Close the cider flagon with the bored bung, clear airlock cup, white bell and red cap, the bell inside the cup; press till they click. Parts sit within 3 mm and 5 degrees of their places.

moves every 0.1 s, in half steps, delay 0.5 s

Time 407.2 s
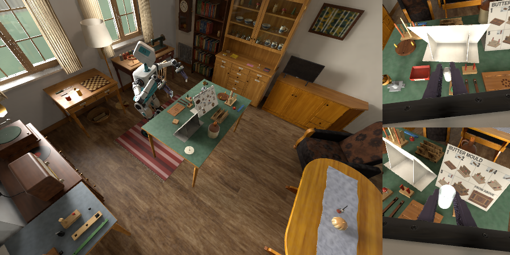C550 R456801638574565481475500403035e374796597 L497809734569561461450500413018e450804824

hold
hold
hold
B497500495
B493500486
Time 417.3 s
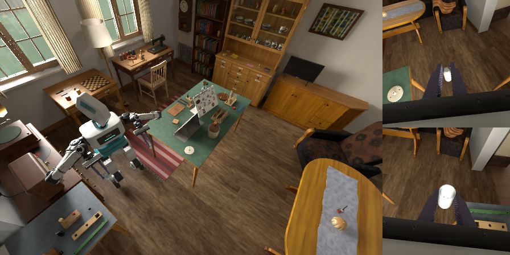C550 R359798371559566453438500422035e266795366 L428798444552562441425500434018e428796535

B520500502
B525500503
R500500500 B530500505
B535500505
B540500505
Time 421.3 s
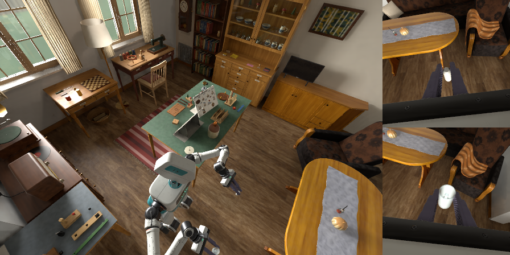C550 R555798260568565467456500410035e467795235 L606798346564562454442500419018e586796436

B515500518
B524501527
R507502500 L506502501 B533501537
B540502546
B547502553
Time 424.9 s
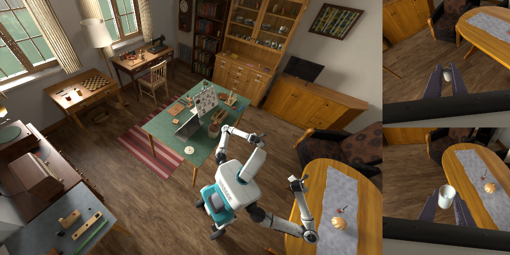C550 R730798370565565539551500414035e704795283 L686797460573562528536500407018e601796494

B549502554
B555503561
L499500503 B560504566
B564504570
R499500503 B567504574
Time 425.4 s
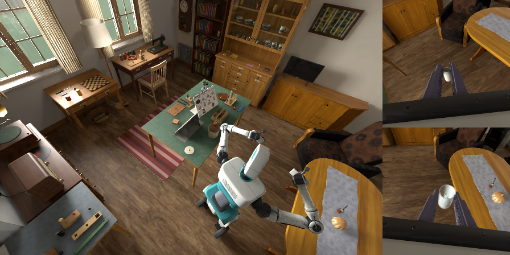C550 R739798389561565545559500419035e718795297 L687797475570562535544500410018e600796499

B569505576
B569505576
B568505575
R497500499 B565505573
B562504569
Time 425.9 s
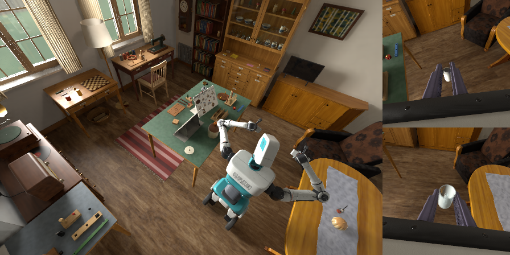C550 R755798441548565558577500436035e756795345 L683797511560562551565500424018e593796513

B557503563
B552503557
R501498497 B545502550
B537502542
L501498497 B529501532
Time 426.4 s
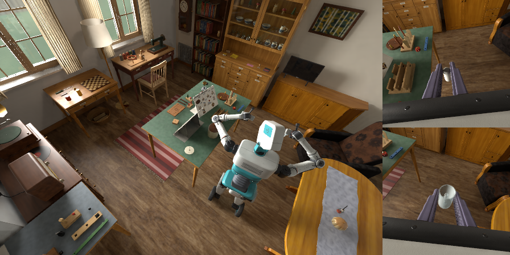C550 R756798504530565570592500461035e784795412 L667797551543562566584500445018e580796527

L501498497 B520500522
R502498496 B511500512
L503498498 B503500506
B499500510
B497500520
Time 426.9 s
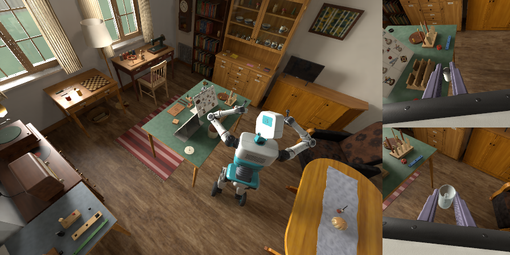C550 R746798548515566574598500480035e792795470 L650797576529562573593500463018e568796536

L497500499 B496500533
R497500502 B495500544
L497500499 B494499553
L497500499 B493499561
B493499568
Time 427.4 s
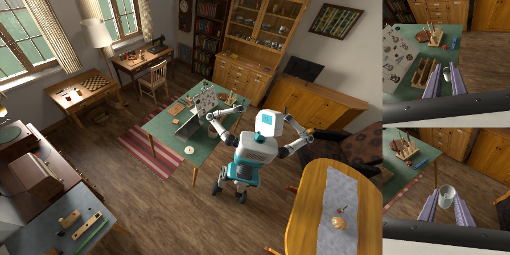C550 R743798553512565575599500484035e792795476 L645797577525562574595500467018e566796535

R497500499 B492500573
B491500576
L499500498 B491499577
B491499577
B492499575
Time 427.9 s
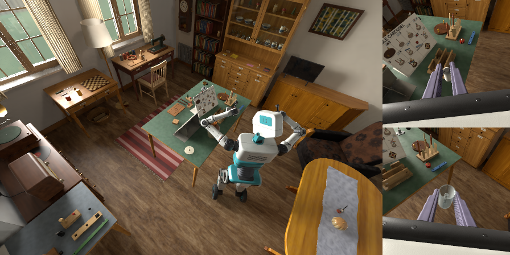C550 R716798564495565576600500506035e781795501 L615797567509562578599500489018e547796507

B492500571
B492500565
B493500557
L501500502 B495499549
R503500501 B496499539
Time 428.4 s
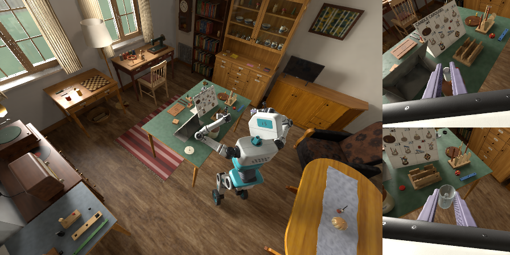C550 R682798569476565572595500532035e763795523 L584797545488562578599500515018e535796474

B497500528
R503500501 L503500501 B498500517
R503500501
L502500503
hold
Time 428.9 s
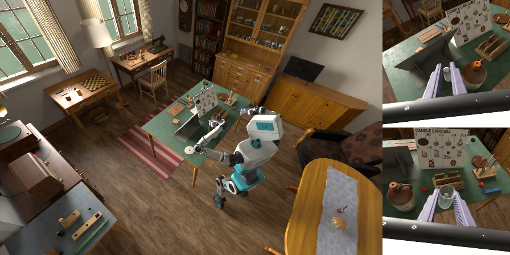C550 R653798567461565565586500552035e741795541 L563797522471562573593500536018e530796439

hold
hold
hold
hold
R482502495500496500500
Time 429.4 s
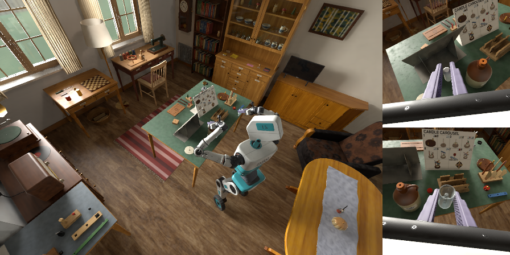C550 R648798566458565563583500555035e736795544 L560797518468562572592500540018e531796431

R460506490500490500500
R432512487500484500500
R408516484500478500500
R398518483500474500500
R397518481501474502500
R398518483501474502500
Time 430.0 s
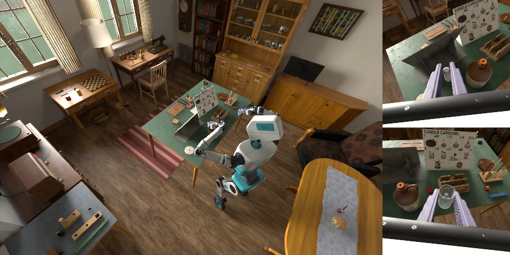C550 R645798565457565562582500557035e733795545 L560797517468562572591500540018e531796431

R398520486501474502500
R397524488501474502500
R399524492501474502500
R405526497501476502500
R414526504499478503500
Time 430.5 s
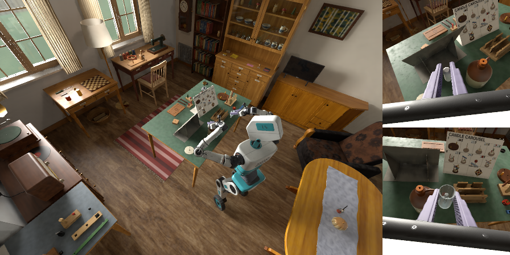C550 R620803560445566551568500573035e716797548 L560797517468562572591500540018e531796431

R438522507499482503500
R465514509501488502500
R484506505
hold
hold
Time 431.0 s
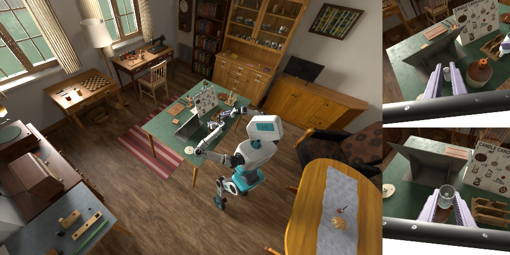C550 R596809558435566539551499586035e703800548 L560797517468562572591500540018e531796431

hold
R500500500
hold
hold
R500514500
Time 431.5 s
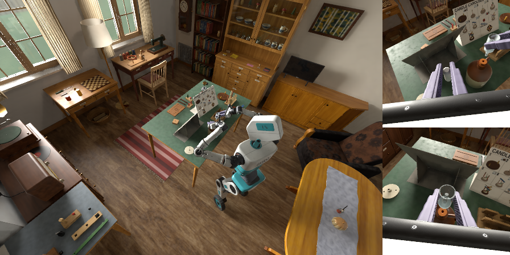C550 R586812560432565533543500590035e698803548 L560797517468562572592500540018e531796431

R500528500
R500534500
R502534499
R502530499
R500522500
R500518500
R500516500
R500514500
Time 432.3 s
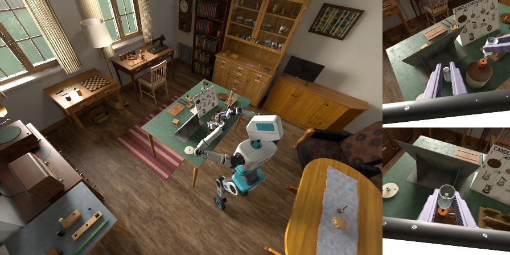C550 R586817560431565533543500590035e699806548 L560797517468562572592500540018e531796431

R500512500
R500508500
hold
hold
R500498500
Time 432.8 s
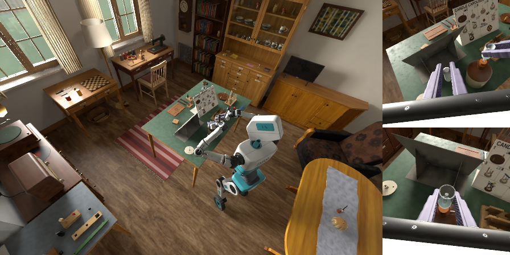C550 R586823560431565533543500590035e700809548 L560797517468562572592500540018e531796431

R500484500
R502484499
hold
R500502500
R500506500
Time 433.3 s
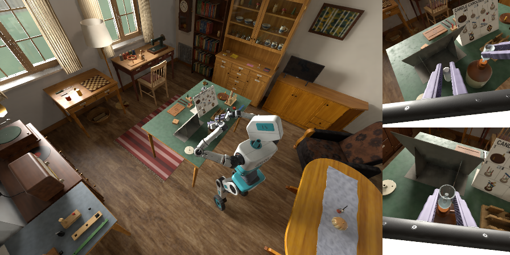C550 R586825560432565533543500590035e701810548 L560797517468562572592500540018e531796431

R500510500
R500512500
hold
hold
hold
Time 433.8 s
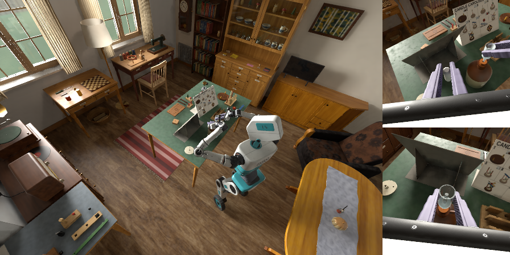C550 R586823560432565533543500590035e700809548 L560797517468562572592500540018e531796431

R502506499
R502512499
R500516500
R500514500498500497500
R500514500
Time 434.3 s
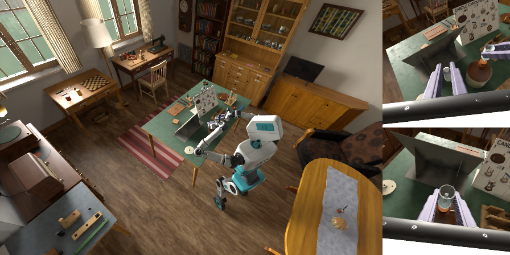C550 R586825560431565533543500590035e701810548 L560797517468562572592500540018e531796431

R500514500
R502512499
R502512499498500497500
hold
hold
